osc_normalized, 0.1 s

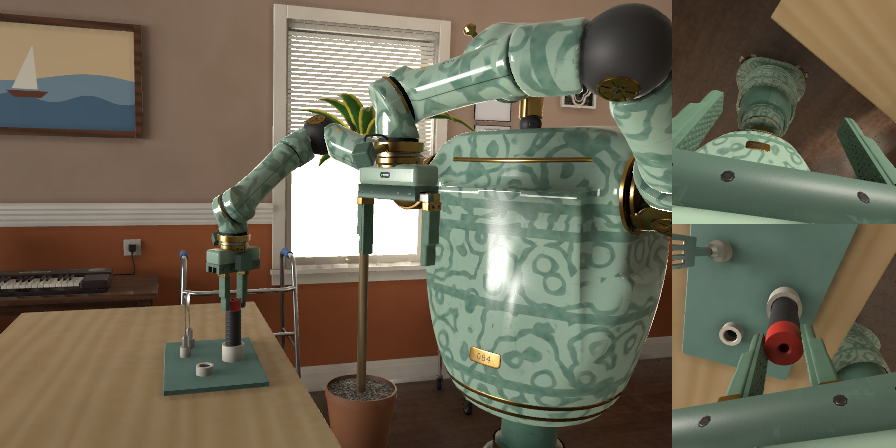R 315 -529 134, 0 -1 -100, -99 -15 0, 32. L 347 -17 316, 0 0 -100, 0 -100 0, 110. Base. Camera 914 530 432, -64 -76 -10, -77 64 2

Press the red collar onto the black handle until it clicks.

[0.003, 0.000, 0.031, 0.000, 0.000, 0.000, 1.00, 0.000, 0.000, 0.000, 0.000, 0.000, 0.000, -1.00, 0.000, 0.000, 0.000]
